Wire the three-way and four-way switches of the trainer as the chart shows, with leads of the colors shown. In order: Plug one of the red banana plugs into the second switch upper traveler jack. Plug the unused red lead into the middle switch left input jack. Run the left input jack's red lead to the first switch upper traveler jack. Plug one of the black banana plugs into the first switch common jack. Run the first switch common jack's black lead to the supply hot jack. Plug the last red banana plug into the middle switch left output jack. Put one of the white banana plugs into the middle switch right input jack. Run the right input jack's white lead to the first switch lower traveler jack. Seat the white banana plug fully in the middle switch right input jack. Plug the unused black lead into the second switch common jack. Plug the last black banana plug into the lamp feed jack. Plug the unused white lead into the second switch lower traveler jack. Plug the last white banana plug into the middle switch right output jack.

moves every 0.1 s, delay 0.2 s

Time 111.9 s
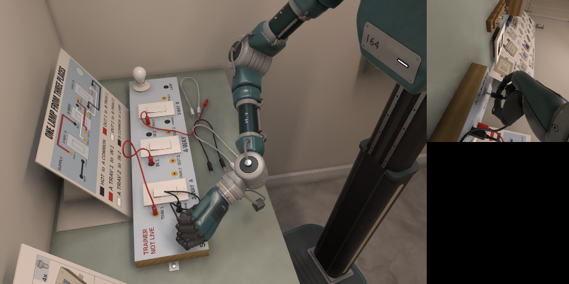C546 R482680351411545508488493401000t516535605i520556608m507545563r490543556l478542551e527629449

hold
R501503501500500500500
hold
hold
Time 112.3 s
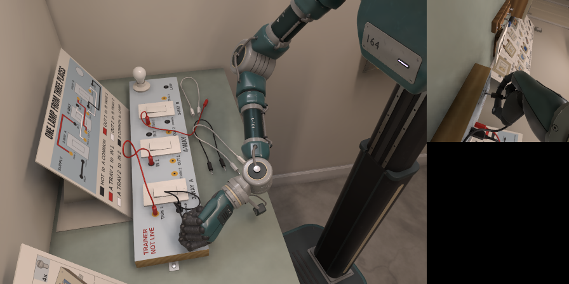C546 R482680351409542508488493401000t516536605i520556608m507545563r490543556l478542551e528630449

R498502501501500495500
R494501501501500490500t504507498i501490494
R491501501501499488500
R493502501501499488500
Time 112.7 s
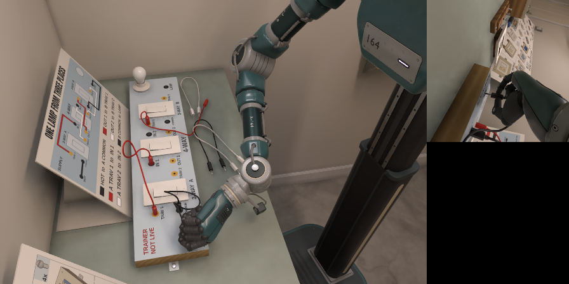C546 R481680351412548508488494401000t516535605i520556608m507545563r490543556l478542551e527629450

R493502501501499488500
R494503501501499488500
R494503501501499488500
R495503500501500488500
